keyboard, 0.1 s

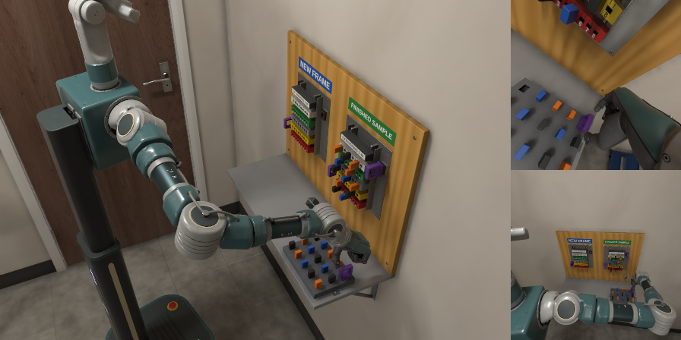R 223 987 839, -8 100 -4, 91 9 40, 29, tips 15 16 125, 15 77 125, 6 44 75, -10 40 66, -22 39 60. Base. Camera 1974, -2 62 79, 100 3 0

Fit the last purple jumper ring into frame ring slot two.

> f6 x1
